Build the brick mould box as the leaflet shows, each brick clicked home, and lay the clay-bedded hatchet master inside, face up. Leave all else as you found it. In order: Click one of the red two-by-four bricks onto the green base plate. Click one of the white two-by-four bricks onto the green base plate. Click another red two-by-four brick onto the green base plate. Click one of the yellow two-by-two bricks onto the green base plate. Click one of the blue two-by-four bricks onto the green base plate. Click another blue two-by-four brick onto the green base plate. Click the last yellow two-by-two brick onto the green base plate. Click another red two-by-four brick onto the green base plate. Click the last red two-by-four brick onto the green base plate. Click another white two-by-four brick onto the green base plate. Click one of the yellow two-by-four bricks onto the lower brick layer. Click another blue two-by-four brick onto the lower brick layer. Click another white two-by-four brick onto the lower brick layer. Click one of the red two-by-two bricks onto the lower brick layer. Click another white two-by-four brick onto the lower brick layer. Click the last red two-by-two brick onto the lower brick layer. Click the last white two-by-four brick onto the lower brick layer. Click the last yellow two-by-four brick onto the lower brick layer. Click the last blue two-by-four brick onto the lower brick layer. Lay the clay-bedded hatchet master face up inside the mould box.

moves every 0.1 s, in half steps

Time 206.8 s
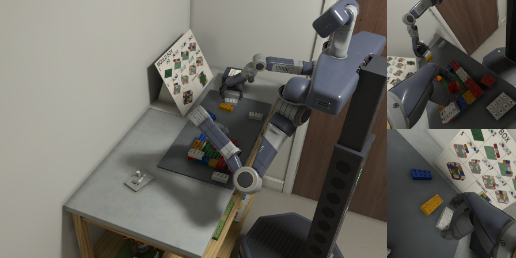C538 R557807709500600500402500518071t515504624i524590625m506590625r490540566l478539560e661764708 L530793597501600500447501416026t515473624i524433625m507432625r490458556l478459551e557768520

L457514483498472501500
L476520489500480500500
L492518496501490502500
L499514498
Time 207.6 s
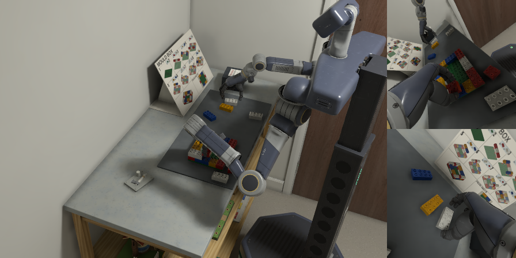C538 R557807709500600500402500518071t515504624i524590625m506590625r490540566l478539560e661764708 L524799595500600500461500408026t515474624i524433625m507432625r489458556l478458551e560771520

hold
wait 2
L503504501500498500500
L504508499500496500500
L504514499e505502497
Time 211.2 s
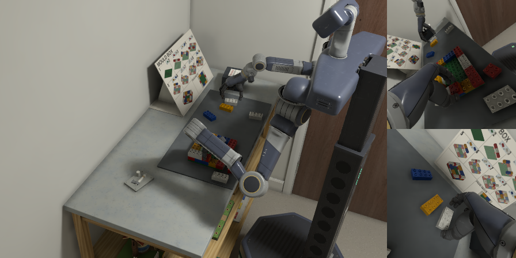C538 R557807710500600500402500518071t515504624i524590625m506590625r490540566l478539560e661764708 L524802595500600500462500407035t515479624i523429626m506428625r490457556l478459551e562772520

L530462451500498500500t500502500m500499500r500501504l500501503e531492470
L542476434500496500500r501503504l501501505e556498465
L549494422r500502504
L548508425m500499501r500501505l501501504
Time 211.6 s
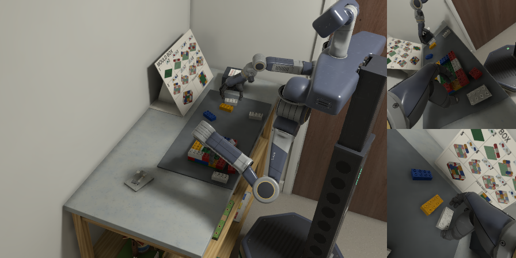C538 R557807709500600500402500518071t515504624i524590625m506590625r490540566l478539560e661764708 L532797581500600500464500407039t515481624i523427625m506427625r490460562l478460557e575773513

L542520434500498500500t500499500l500500502
L526532459e561552548
L511538483r500500501e536572591
L504532499e518548574
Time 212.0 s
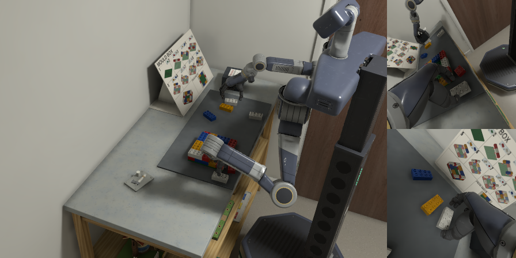C538 R557807709500600500402500518071t515504624i524590625m506590625r490540566l478539560e661764708 L538804571499600501465501406039t515480624i523427625m506426626r490460566l478461559e589783522

L503520501e508522541
L502512499e502510521
L502506499e499506513
L502504499e497502507
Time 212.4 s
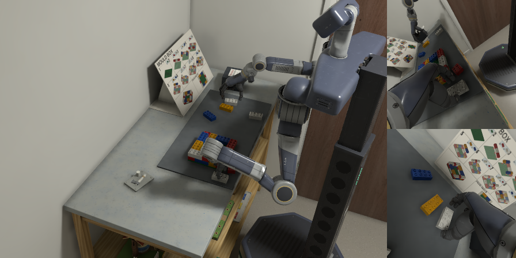C538 R557807709500600500402500518071t515504624i524590625m506590625r490540566l478539560e661764708 L538807571500600500465500406039t515480624i523427625m506426626r490460566l478461559e591786528

Ll501500501e498500504
hold
hold
hold
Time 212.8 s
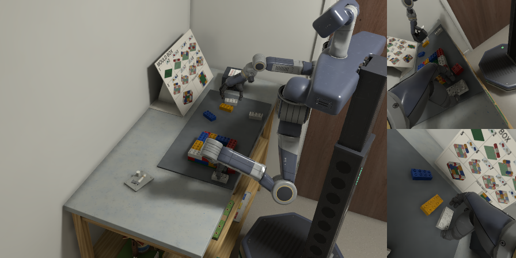C538 R557807709500600500402500518071t515504624i524590625m506590625r490540566l478539560e661764708 L538807571500600500465500406039t515480624i523427625m506426626r490460566l479461560e591786529

L500506500
L497512499499502498500
L497518499e500506514
L500522500500500500500t500496500i500504500m500505500e509514528
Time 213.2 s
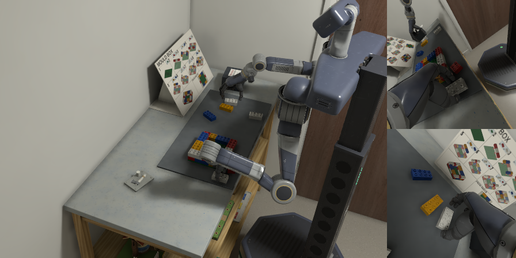C538 R557807709500600500402500518071t515504624i524590625m506590625r490540566l478539560e661764708 L537810572501600500464500407038t515480624i523427625m506426626r490460566l479461560e591787530

L503518501t500495500i500505500m500506500e509512525
L503510498t500495500i500505500m500506500e504506514
Lt500496500i500505500m500506500e502502506
L502500499t500500499i500501500m500502499
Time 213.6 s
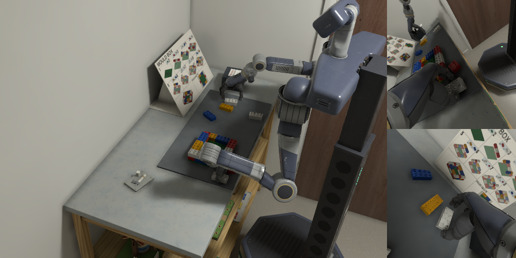C538 R557807710500600500402500518071t515504624i524590625m506590625r490540566l478539560e661764708 L537812572500600500464500407029t515476625i524432626m506432626r490460566l479461560e592789534

Lt501489497i499505498m500506497r500500499l500500499
L502498499t502477493i499510497m500510495r500500497l500500497
L502484499t503470490i499514496m500513495
L502466499r500500497l501500497
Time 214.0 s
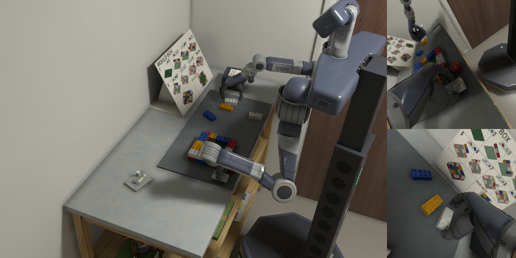C538 R557807709500600500402500518071t515504624i524590625m506590625r490540566l478539560e661764708 L537809572500600500464500407026t515474624i524433625m507433625r490460563l479460557e591788533

L501446502i498514496m499514495r500500497
L500432507500502500500r500500497l501499498
L498432526r500500497l500500498e448476462
L495440547500504500500e439466454
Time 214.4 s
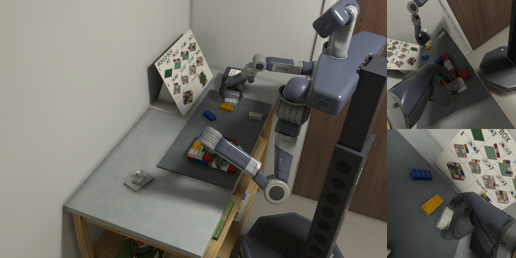C538 R557807709500600500402500518071t515504624i524590625m506590625r490540566l478539560e661764708 L537796576500600499463499407026t515474624i523433625m506433625r490460560l479460554e583785527

L493466565r500499497l500500498e438462462
L492496570501504502500e446466473
L495516554e467478483
L498524533r500499499l500499498e488494496
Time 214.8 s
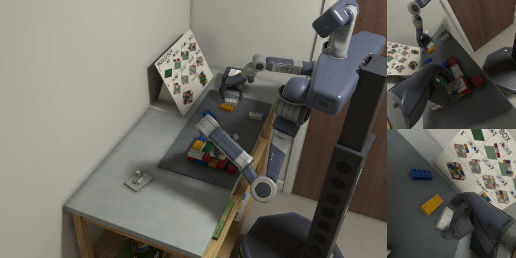C538 R557807709500600500402500518071t515504624i524590625m506590625r490540566l478539560e661764708 L535795589500600499461499408026t515474624i523433625m506433625r490459558l479460553e572778521

L499522513502500499500
L502516503
L502510499t502472490r499499499l500499499
L502506499
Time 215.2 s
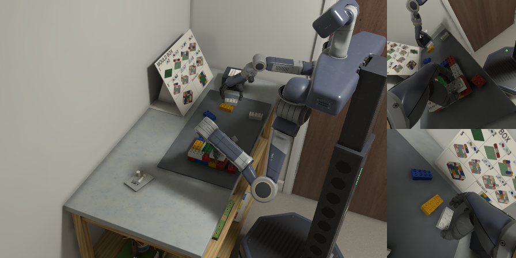C538 R557807709500600500402500518071t515504624i524590625m506590625r490540566l478539560e661764708 L535799590501600500461500408026t515474624i523433625m506433625r490458556l478458551e572778521

L502502499
hold
hold
L501506497500502500500
L501512497500504500500
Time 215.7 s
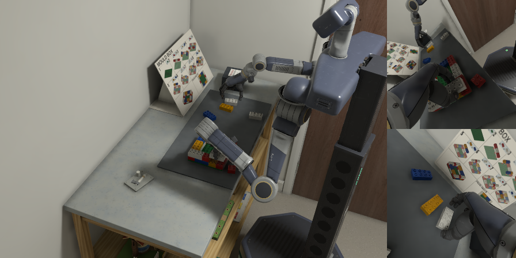C538 R557807709500600500402500518071t515504624i524590625m506590625r490540566l478539560e661764708 L535800590501600500460500408026t515474624i523433625m506433625r490458556l478458551e573779521

L502516499
L501520502
L500518500
L497514499
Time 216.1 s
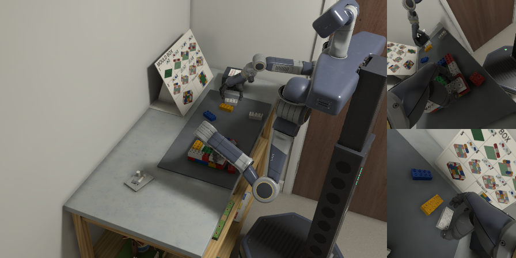C538 R557807709500600500402500518071t515504624i524590625m506590625r490540566l478539560e661764708 L534804590501600500459500409026t515474624i523433625m506433625r490458556l478458551e574780522

L498510501
L501508502
L503504505
L503502505
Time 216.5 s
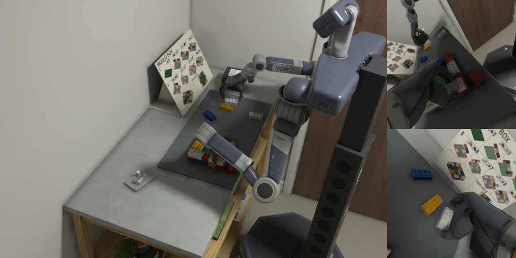C538 R557807709500600500402500518071t515504624i524590625m506590625r490540566l478539560e661764708 L534805590501600499459500409026t515474624i523433625m506433625r490458556l478458551e575780523

L501502497
L498502489
L498504494
L503506501
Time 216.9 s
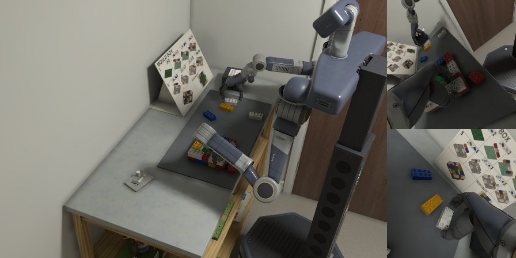C538 R557807710500600500402500518071t515504624i524590625m506590625r490540566l478539560e661764708 L534805590501600500459500409026t515473624i523433625m506433625r490458556l478458551e575780523

hold
hold
hold
L503504501
Lt502479493i499510497m500510496r500499500
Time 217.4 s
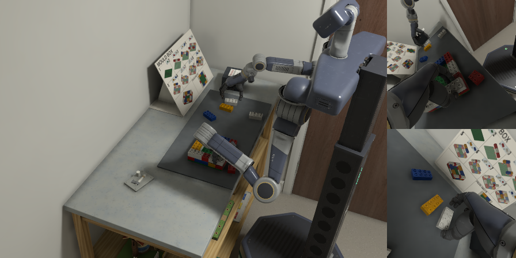C538 R557807709500600500402500518071t515504624i524590625m506590625r490540566l478539560e661764708 L534805590500600500459500409026t515474624i523433625m506433625r490458556l478458551e575780523

L502500499t501493498i500504499m500504499r500499500
L502498499t500501500i500499500m500499500r500501500
L502496499t500502500i500498500m500498500r500501500
L502494499t500502500i500497500m500497500
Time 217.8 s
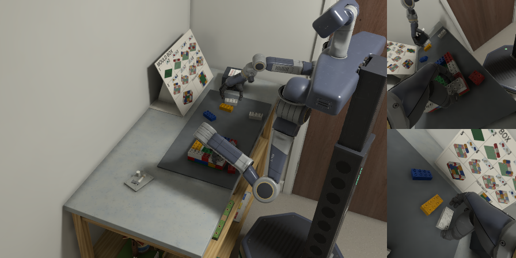C538 R557807709500600500402500518071t515504624i524590625m506590625r490540566l478539560e661764708 L534805590501600500459500409031t515477624i523431625m506431625r490458556l478458550e575780523

L499480496501498502500t500503500i500496500m500496500
L500466493t500504500i500496500m500496500r500500503l501502502
L501476494m500497500r500501504l501502505
L501492497t500501500r500501507l500501504
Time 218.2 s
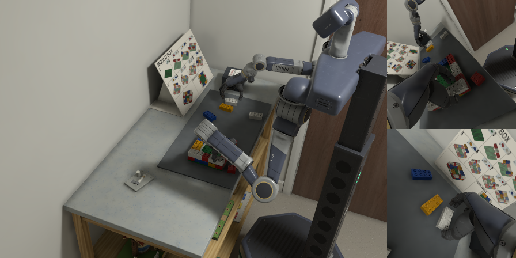C538 R557807709500600500402500518071t515504624i524590625m506590625r490540566l478539560e661764708 L534800589500600500460500408038t515480624i524427625m506427625r490459560l479460554e573779522

Ll500501506
Lt500496500i500503500m500504500r500501505l500501505
Li500504500m500505500
Lt500496500i500504500m500505500
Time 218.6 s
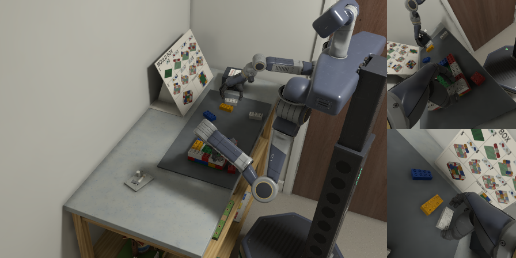C538 R557807709500600500402500518071t515504624i524590625m506590625r490540566l478539560e661764708 L534800589500600500460500408032t515477624i524430625m506430625r490460566l478461559e573779522

Lt500497500i500504500m500505500
Lt500497500i500504500m500505500l501500500
Li500504500m500505500
Lt500497501i500504501m500505500
